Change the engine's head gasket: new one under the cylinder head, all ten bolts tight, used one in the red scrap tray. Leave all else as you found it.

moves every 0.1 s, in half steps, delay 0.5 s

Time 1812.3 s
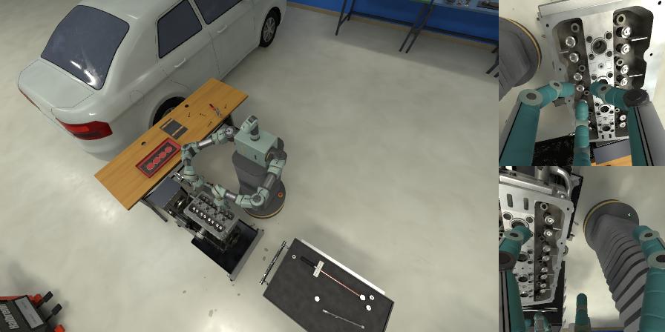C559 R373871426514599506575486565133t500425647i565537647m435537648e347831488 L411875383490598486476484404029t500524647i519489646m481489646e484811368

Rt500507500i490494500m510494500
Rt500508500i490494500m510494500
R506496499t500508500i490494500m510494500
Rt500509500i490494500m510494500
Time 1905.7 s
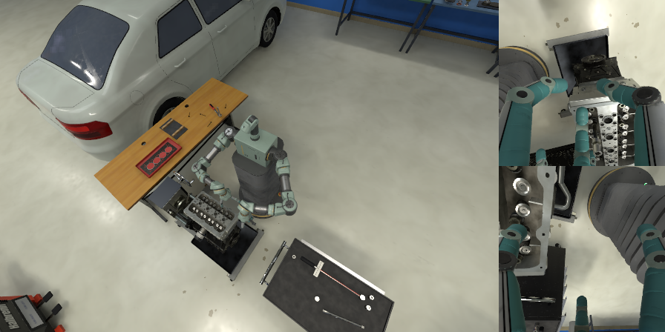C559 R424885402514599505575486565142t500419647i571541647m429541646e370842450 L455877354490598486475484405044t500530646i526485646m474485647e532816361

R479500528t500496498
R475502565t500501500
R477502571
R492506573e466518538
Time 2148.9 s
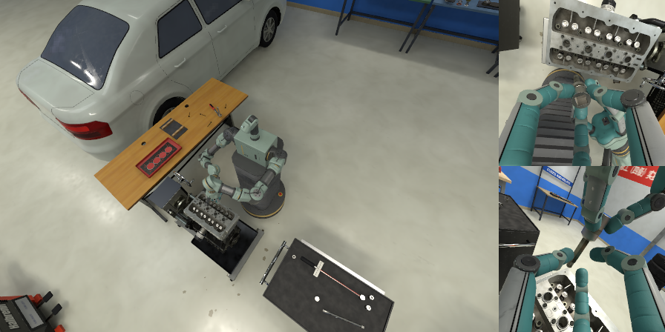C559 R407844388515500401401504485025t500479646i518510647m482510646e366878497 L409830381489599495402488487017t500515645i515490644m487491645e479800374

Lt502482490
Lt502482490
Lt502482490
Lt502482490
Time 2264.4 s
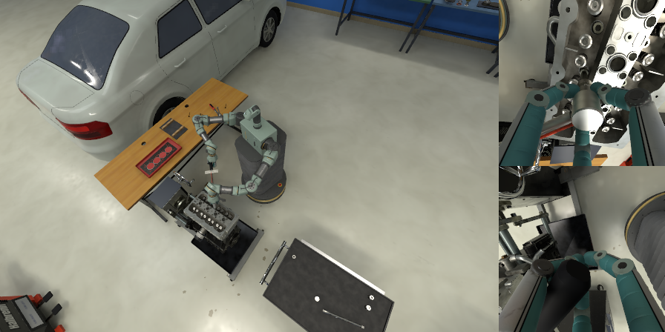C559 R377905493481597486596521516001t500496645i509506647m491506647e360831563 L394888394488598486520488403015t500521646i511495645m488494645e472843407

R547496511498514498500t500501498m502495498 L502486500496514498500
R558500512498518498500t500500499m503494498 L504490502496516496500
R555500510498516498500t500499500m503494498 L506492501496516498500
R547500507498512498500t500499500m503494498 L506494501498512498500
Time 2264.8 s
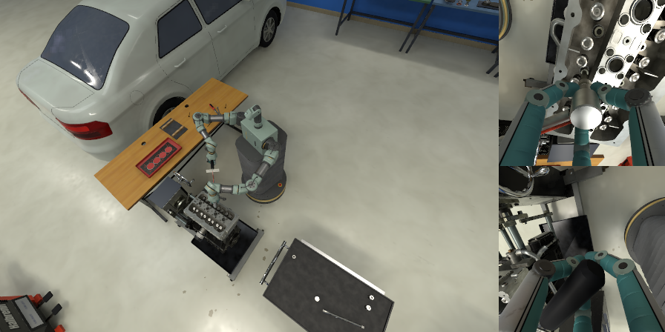C559 R378897494479597485595524518002t500498644i509507647m490509648e361825565 L395885394489598486521489403015t500521646i513496646m490493645e471840408

R535500504498510498500t500499501 L504494500498510498500
R531500505498508498500t500499500m503495498 L504494500498508498500
Rt500499500m503495498 Li470526469m526522475
R513498505
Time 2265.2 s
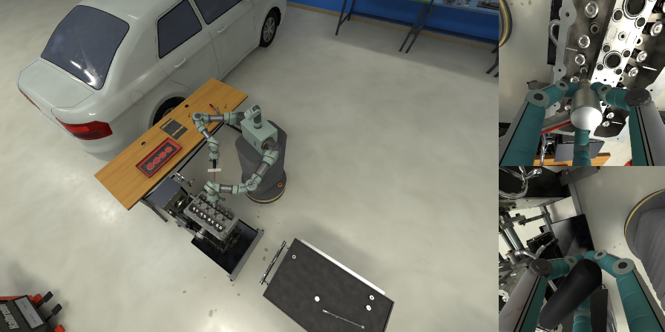C559 R386897495478597486597523509003t500495644i509506647m490507647e362822560 L395884395489598486513487402015t500521646i513496646m489494645e471840408

hold
Rt500501500m503496498
hold
R502496504500502498500 L502494502498502500500
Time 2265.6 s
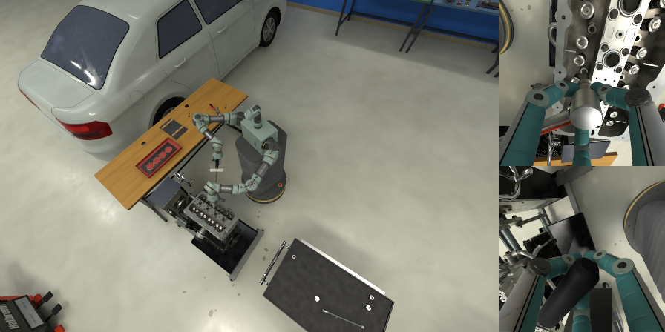C559 R391898496478597486597523505004t500491646i509505647m490505647e362821557 L395884394489598486508487401015t500521646i513496646m489494645e470840408

R497496506500504496500 L498494504498504496500
R491498509497508492500t500503499 L493496507497508492500
R491498509m503497498 L493494507497508492500t501465477i469525469m526522476
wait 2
Rm501496499
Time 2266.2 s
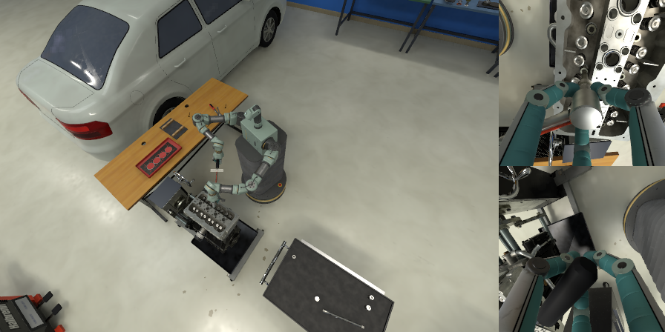C559 R392898496479597486597522504005t500489647i509505647m491504646e363821557 L395884394489598486507487401015t500521646i513496646m489494645e470840408

hold
Rt500504499 L504494500
hold
Rt500504498m501496499
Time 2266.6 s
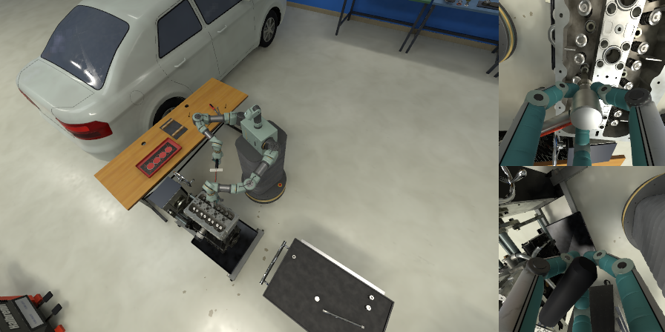C559 R390899497481597486598519501005t500489647i509505647m492505646e362822559 L393884395493599486503486401015t500521646i512495646m489494645e467840410

R500498502 L504496500498500502500
R502500502500502502500m501495499 L504500498
R502504500 L504504498498500504500
R500506500 L502506498
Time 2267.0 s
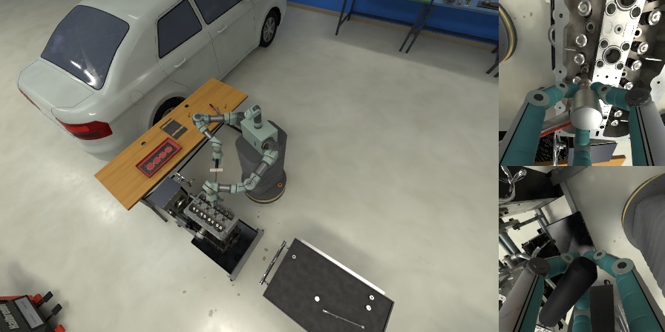C559 R391899496481597486598519501005t500489647i509505647m492506646e362822559 L394884395493599486503486401015t500521646i512495646m489494645e467840410

R500506500 L504504498
R500504502m501494498 L502502498
R500504502 L502502500
R500506502 L502504500
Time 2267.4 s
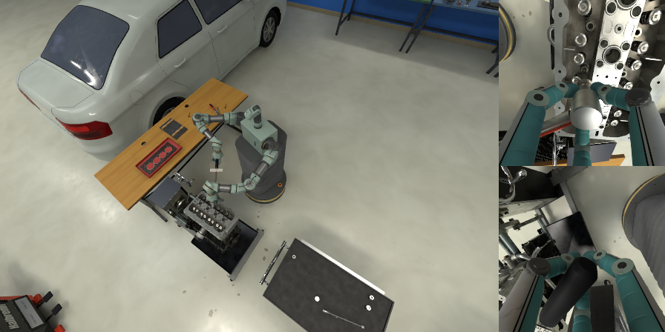C559 R390899496481597486598519501005t500490647i509505647m491506647e362822559 L393884395492599486504486401015t500521646i512495646m489494645e468840410

R500508502 L502506500
R500508502 L502506498
R500506502m500494499 L502504500
hold
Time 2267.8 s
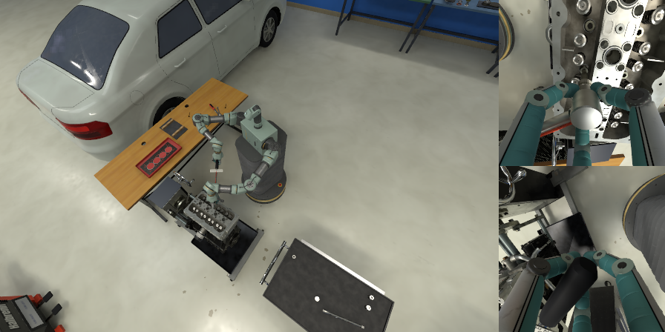C559 R390901496480597486598520501005t500490647i509505647m491506647e362823558 L393886394491599486504486401015t500521646i512495646m489494645e468841409

hold
Lt501465478m525523476
hold
Rm501494498
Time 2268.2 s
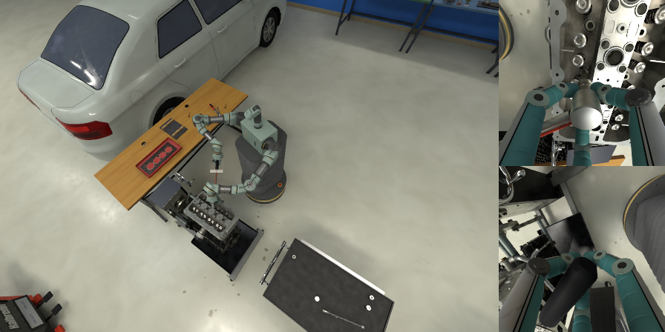C559 R390903496480597486598520501005t500490647i509505647m491506647e361825557 L393888394491599486504486401015t500521646i512495646m489494645e468843410

R510500503500504500500 L504496500498504500500
R524508501498508500500 L506496499498508502500
R536514500498510498500t500504498 L508496501498512504500
R544518499498512496500 L510496501496512504500
R546520497499512494500 L506496499496512504500
R550522497500512496500t500507497m500502501 L506496499498512502500
R552516499500510496500m500504502 L504496500498512500500
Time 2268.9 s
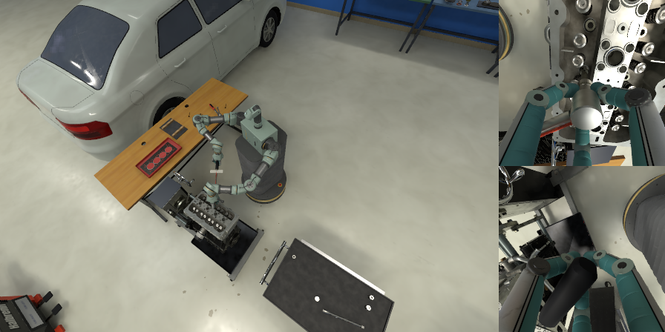C559 R390903496480597486598520500005t500490647i509505647m491505646e361826557 L393888394491599486503486401015t500521646i512495646m488495645e468843409

R554510498500510498500t500510496m500505501 L504496500498512500500
R552504499500510498500t500512496 L504496500498512500500
R552504499500510498500t500514495 L504496500498510500500
R554502498502508498500t500516494 L504496500498510500500t501465477m527520476
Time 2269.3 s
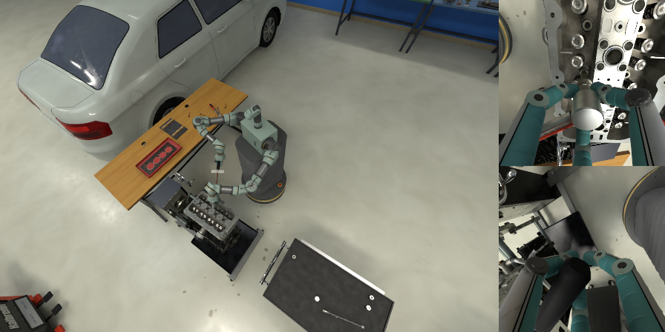C559 R396907495481597487598518493006t500486648i509505647m492500645e362827551 L394889394488598485496485401015t500521646i512495645m488495645e471845408

R556502498502508500500t500518493e515502452 L504494500498510500500
R550500499502506502500t500521492
Rt500523492
Rt500525491
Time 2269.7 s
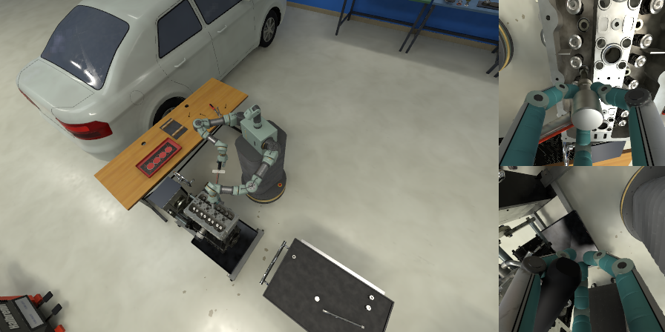C559 R400908494482597487598517488009t500483648i509505647m492505646e364827547 L394889394487598485491484402015t500521646i511494645m487496645e471845407

R536500502t500527490
Rt500529488
Rt500529488 Lt501465477i471528468m528519476
Rt500528488
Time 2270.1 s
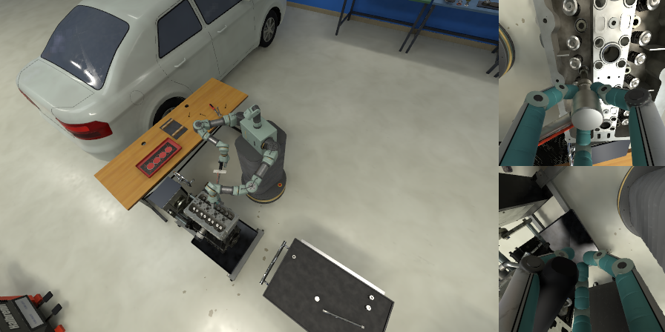C559 R404909494483598487597514483011t500480649i509505647m492505646e365828543 L394889394488598485486483402015t500521646i511494645m487496645e472845407

R540500500502502504500t500527488 L502496500500504502500
R552500499502506504500t500526488 L502496500500506500500
R562500496502508504500 L502496500500510500500
R504496500500498502500t500526488 L508494501500498500500
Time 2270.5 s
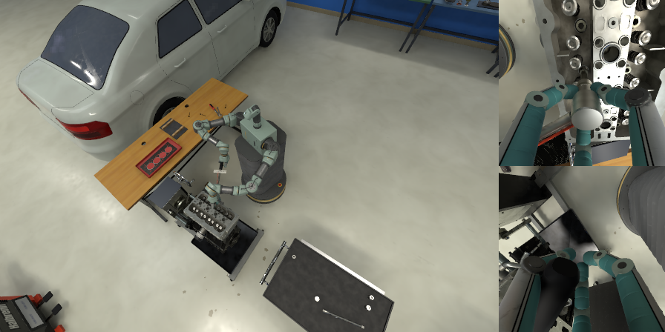C559 R404909494484598487598514483009t500483649i509505647m492505646e364828543 L394889394488598485486483402015t500521646i511494645m487496645e472845407

L508494501500496502500
Rt500525488 Li472529468
hold
Lm529518477
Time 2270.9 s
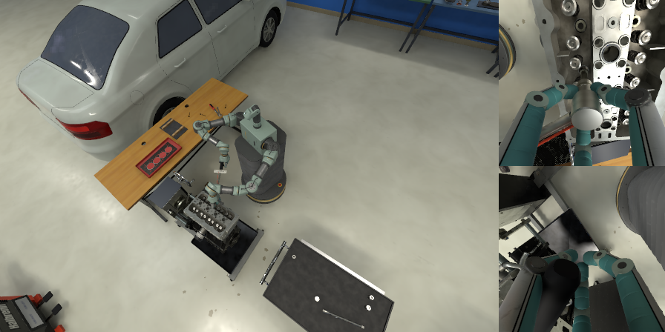C559 R405909494484598486597513481007t500485648i509505647m492505646e365828543 L394889394488598485485484403015t500521646i511494645m487496645e472845407

Rt500515492 L508494499
hold
R517494504505496508500t500514493 L508494499500498502500
R495492511507488511500t500513493 L506496497500488502500
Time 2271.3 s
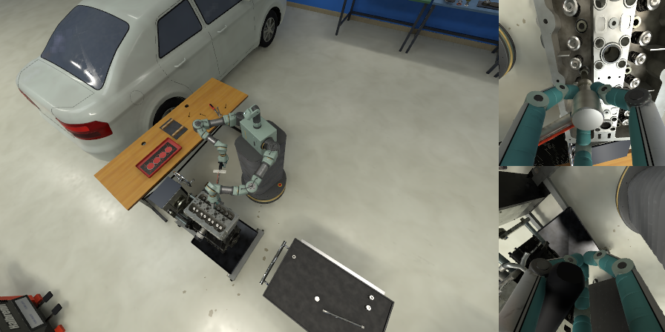C559 R402909494486598485598511483001t500494645i509506647m492506646e363829547 L394889394488598485486484402015t500521646i510494645m487496645e472845407

R474486517508480515500 L504496496502480502500
R454478517508476515500t500512494 L502494496502476502500
R453470515505480514500t500510495 L504490498500478500500
R469458513503488510500t500508496 L504484498
R489452509t500506497 L506478499
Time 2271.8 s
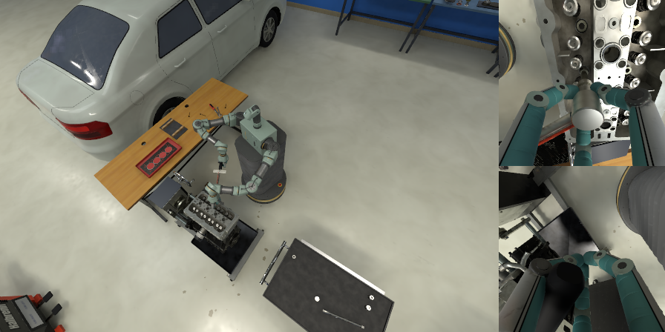C559 R401909494486598486598512485001t500494645i509506647m492506646e363829548 L394889394487598486488484402015t500521646i510494645m487495645e472845407

R503452506t500504497m500498500 L508470499
R515460505t500503498 L508470501500500500500
R524472503500504502500t500502498m500496500 L508476501498504500500
R535486504498508500500t500501499 L504482502498508498500
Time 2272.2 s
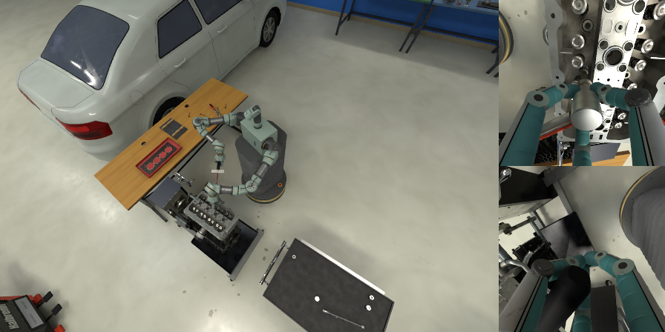C559 R394906496482598487598518497001t500497644i509507647m491507647e362828554 L394888394489598486499486401015t500521646i511495645m488494645e471844408

R534492502498510498500t500500499m501495499 L502488502498510498500
R532496501498510498500t500499499 L502492502498508498500
R528496501498508498500t500499500m502495498 L502494502498508498500
R526498501498506500500t500499500m503496498 L504494502
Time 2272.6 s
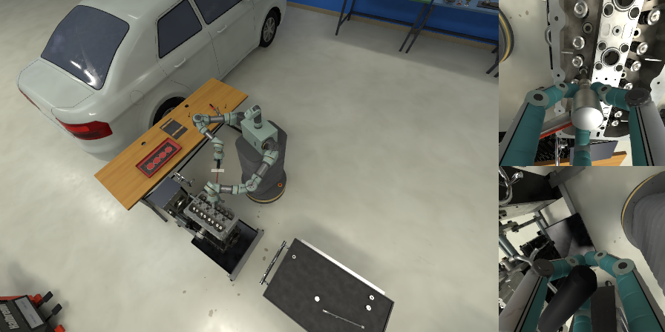C559 R394899497480597487598520498002t500497644i509507647m490508647e363822556 L395885394489598486500486401015t500521646i512495645m489494645e470842408

Rt500499500 L504494502498504500500
R510496501500502500500t500499500
hold
R502494502t500501500
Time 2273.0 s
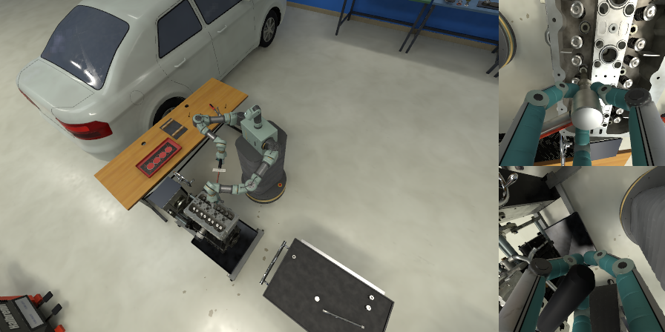C559 R400899497480597488598519492003t500493645i509506647m490506647e365818550 L394884394490598486495485401015t500521646i512495645m489494645e470841408

Rt500501500
L502494504498500500500
hold
R501498506 L499494506
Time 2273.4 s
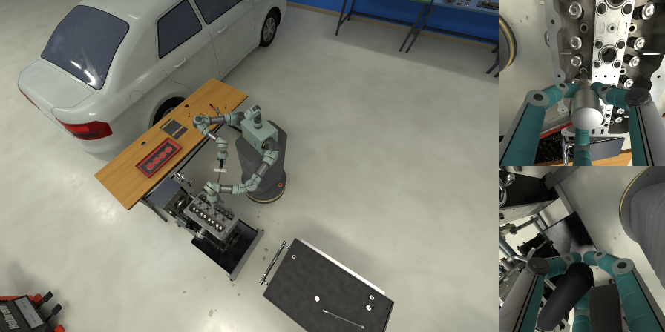C559 R402899497480597488598519491004t500490646i509505647m491505647e365818548 L395884394489598486493485401015t500521646i512495645m489494645e470841408

R499502508498500498500e490520517 L497494510496500500500
R497502510 L495494511
Rt500503500
R500496504498502500500
Rt500503499m501497499
R504494502
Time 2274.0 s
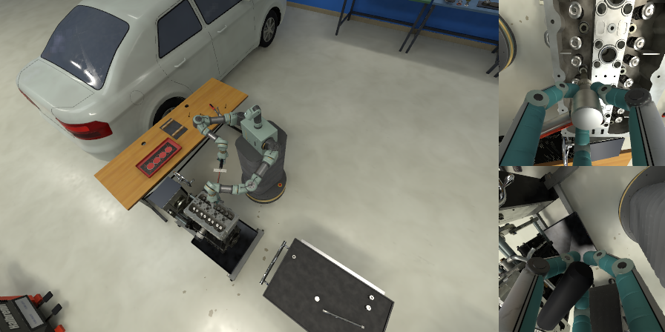C559 R402899497480597488598519491005t500489646i509505647m492505647e365818548 L395884394489598486493485401015t500521646i512495645m489494645e470841408

L504494502i471527469m527520476
Rm500496499
hold
R502496502 L502496502
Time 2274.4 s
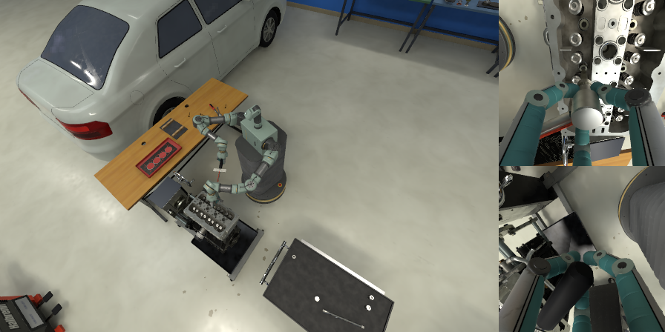C559 R401900498481597487598518491005t500489647i509505647m492505647e364820551 L393884395489598485493484402015t500521646i512495645m489494645e469841409

R502500502t500503498 L504500502
R502504502 L504504502
R502506502 L502506502
R502506500 L502504502
R502504500 L500504502
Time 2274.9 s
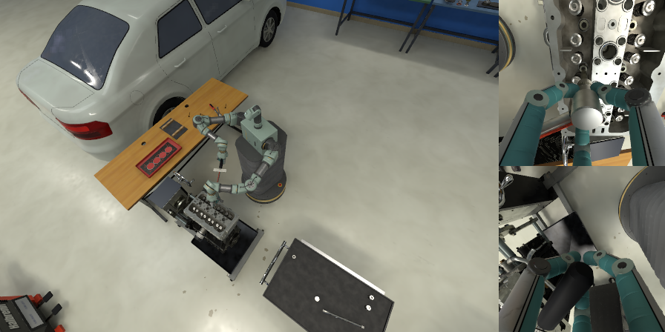C559 R401900498481597487598518490005t500490647i509505647m491506647e364820550 L394884395489598485493484402015t500521646i512495645m489494645e469841409

R500504502m500495499 L502504502t501465477i470526469m526521477
R500504502t500502499 L502504502
R500506502 L502506502
R502508500 L502506500
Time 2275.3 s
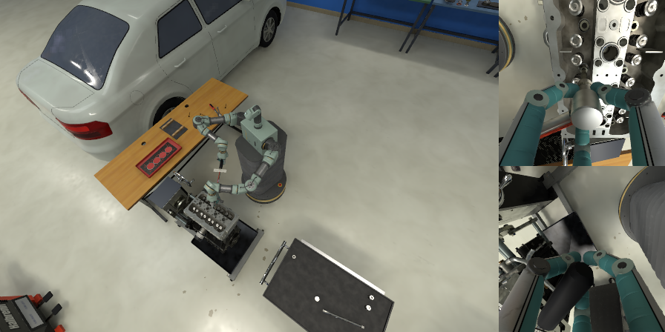C559 R401902497481597487598518490004t500490646i509505647m491506647e364821550 L394886395489598485493484402015t500521646i512495645m489494645e469842409

R502506500 L502506500
hold
hold
Rt500503499
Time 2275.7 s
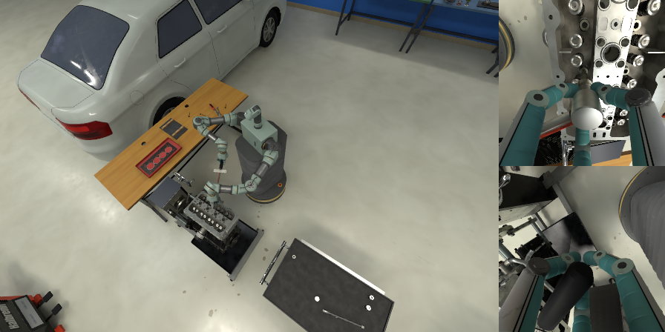C559 R401903497481597487598518490004t500490646i509505647m491505647e364822550 L394887395489598485493484402015t500521646i512495645m488494645e469843409

hold
hold
R512498501500504500500 L502494502498504500500
R530506499498508500500m500496499 L504494502498508502500
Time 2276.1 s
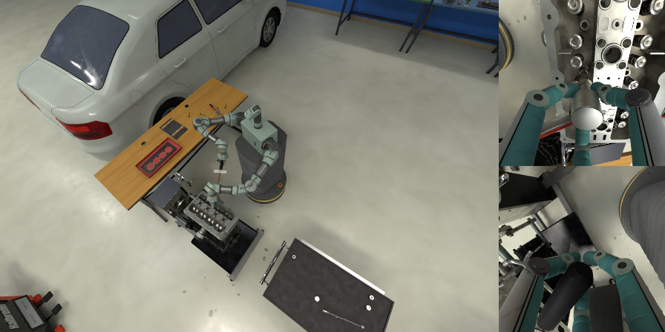C559 R401905497481597487598518490005t500490647i509505647m491505647e364824549 L393889394489598485493484402015t500521646i512495645m488494645e469844409

R546512495498512498500 L506496501498512502500
R555516492498514496500 L508496501498514502500
R557518492500514496500t500506498m499500500 L506496501498516502500
R559518492500514496500t500508497m500503501 L506494501498516500500
R561514492500512496500t500511496 L506494501498514500500
R561508492500512498500t500514495m500503501 L504494502498514498500
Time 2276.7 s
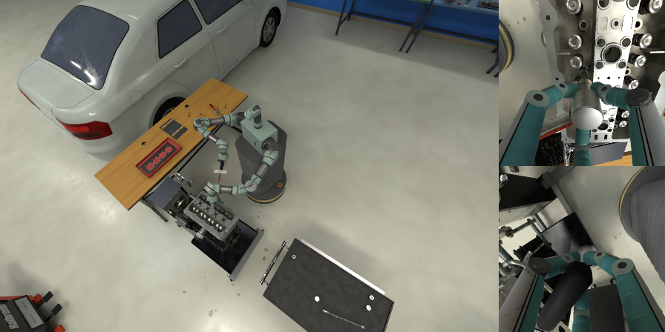C559 R404906496480597487597518487005t500488647i509505647m491503646e365824545 L394889394488598485490484402015t500521646i512495645m488495645e470845408

R561502492500510498500t500517494 L504496502498512500500
R559500492500510500500t500519493 L504494502498512500500
R559500492500510500500t500522492 L504494502500510500500
R559500492502510502500t500525490 L502494500500510500500
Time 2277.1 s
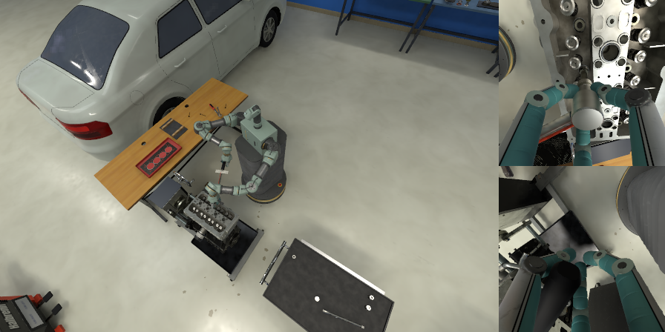C559 R410909495482598488597516479010t500482649i509505647m491503646e367825538 L394889394487598485482483403015t500521646i511494645m487495645e471845407

R556498494t500527489 L502494502500508500500t501465477i472529469m528518477
R548496495502504504500t500529488
Rt500529488
Rt500531487
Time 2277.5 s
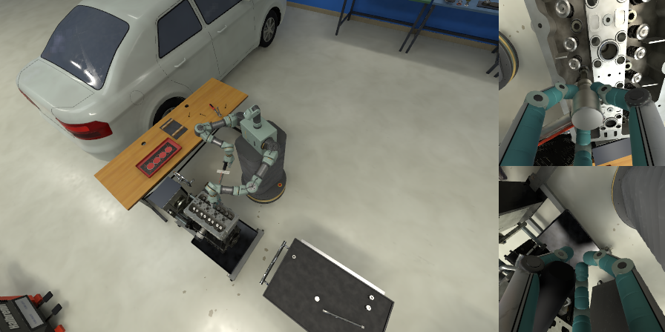C559 R415910493484598487596513474012t500478650i509505647m491505647e369825533 L394889394487598485476482405015t500521646i511494645m487496645e472846407

hold
hold
hold
R500494502505492508500e498502502 L502494502500492502500
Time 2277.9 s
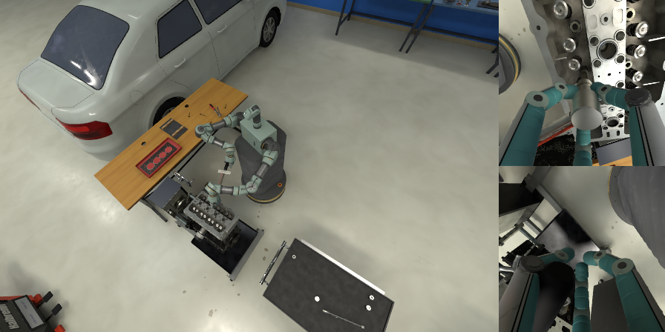C559 R418910493485598487595511471011t500481649i509505647m491505647e371825529 L394889394488598485473482405015t500521646i511494645m487496645e472846407

R465490508505482510500 L500494504500482502500
R433482513505474512500 L498492504502474502500
R429474515505474514500 L498490504502474502500
R451462513503480512500t500516492 L501484506502482502500
R479452508t500511493 L503478506
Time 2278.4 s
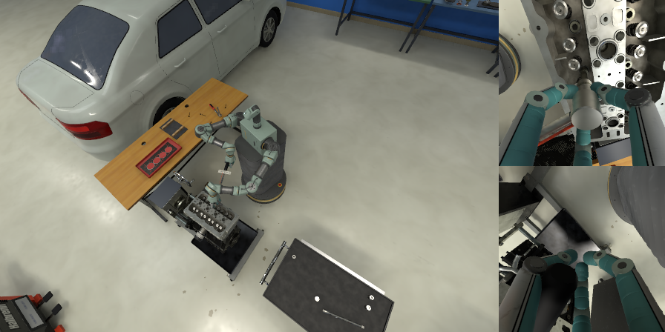C559 R418910493485598487595510471008t500485648i509505647m491505647e370826530 L394889394488598485473482405015t500521646i511494645m487496645e472846407

R499450506t500507495 L505476506
R503452506t500504496 L505472506498498500500
R489454509502496504500t500501498m502495498 L505466506498494500500
R471452511502492504500t500499499 L505460508500490500500
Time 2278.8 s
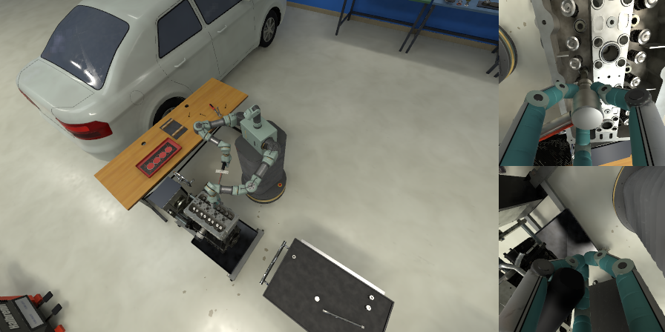C559 R407909495485598487598512483001t500498644i509507647m491507647e365827542 L394888394489598485486483402015t500521646i512495645m488495645e471844408

R451452513502486504500t500498500m502494498 L505458508500486502500
R439456512500482502500t500497501e486502574 L505458510500482502500
R427456510500480502500t500497501e484512580 L505462508500480504500
R418456507502478504500t500496502m503496498 L505464508500476504500
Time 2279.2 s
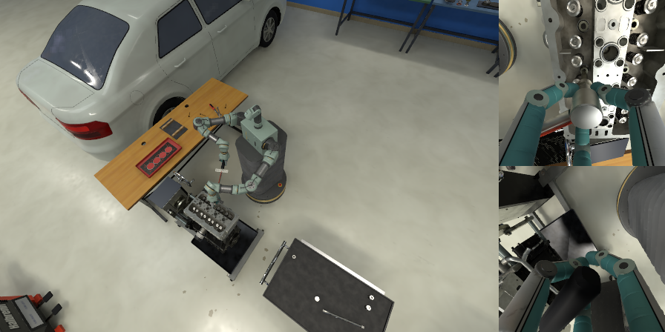C559 R404901496482598487598516488002t500501642i510508648m490509648e365819547 L394885395489598485490484402015t500521646i513495646m489494645e470841409

R408458502503474506500t500496502m503496498 L505470506500474504500
R399464496503472506500 L504474504500472504500
R388470488503468506500t500499501 L502482504502470504500
R381476480503466506500 L502488502503466506500
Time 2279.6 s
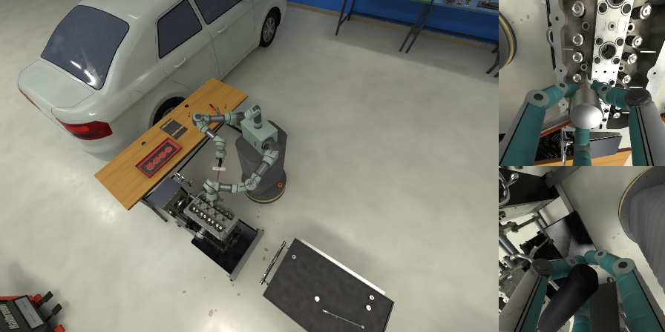C559 R396894498482597487598518496002t500497643i510506647m490506647e363818559 L394879396490598485498485401015t500521646i513495646m489494645e469836409

R376476473503464506500 L502494502503464506500
R380478466503466506500 L502496502503464506500i469527467m525519478
R381474458503466508500 L502494502503466506500
R384474452501464508500 L502494500503466506500
